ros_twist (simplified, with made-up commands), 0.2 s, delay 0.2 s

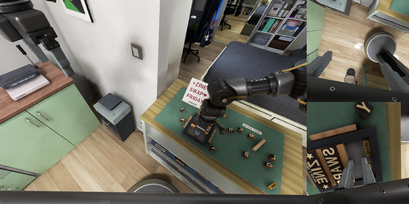R 422 -235 35, 0 0 -100, -80 60 0, 17. L 410 270 449, 0 0 -100, -52 -86 0, 110. Camera 127 1 634, 64 1 -77, 1 -100 0

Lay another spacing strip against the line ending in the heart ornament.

right_twist: {linear: {x: 0.000, y: 0.000, z: 0.000}, angular: {x: 0.00, y: 0.00, z: 0.00}}
right_gripper: {position: 0.017}
left_twist: {linear: {x: 0.000, y: 0.000, z: 0.000}, angular: {x: 0.00, y: 0.00, z: 0.00}}
left_gripper: {position: 0.110}
